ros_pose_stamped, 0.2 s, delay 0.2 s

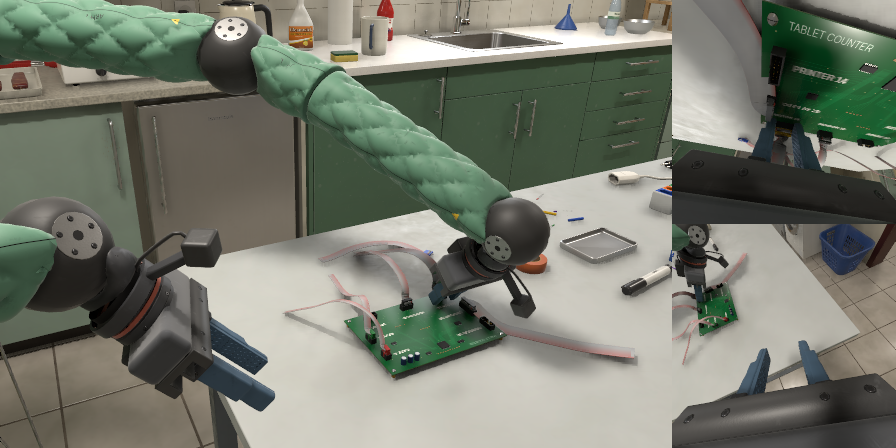R 762 -274 168, 66 24 -71, 34 -94 0, 41. L 970 120 28, -33 50 -80, -83 -55 0, 24. Camera 882 -697 536, -10 90 -43, 99 11 1
right_pose: {position: {x: 0.7625, y: -0.2738, z: 0.1680}, orientation: {x: -0.910, y: -0.159, z: -0.376, w: 0.067}}
right_gripper: {position: 0.0407}
left_pose: {position: {x: 0.9698, y: 0.1200, z: 0.0275}, orientation: {x: -0.836, y: 0.449, z: 0.278, w: 0.148}}
left_gripper: {position: 0.0236}

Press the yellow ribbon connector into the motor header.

right_pose: {position: {x: 0.7625, y: -0.2736, z: 0.1682}, orientation: {x: -0.910, y: -0.159, z: -0.376, w: 0.067}}
left_pose: {position: {x: 0.9707, y: 0.1216, z: 0.0275}, orientation: {x: -0.835, y: 0.454, z: 0.276, w: 0.147}}
left_gripper: {position: 0.0386}
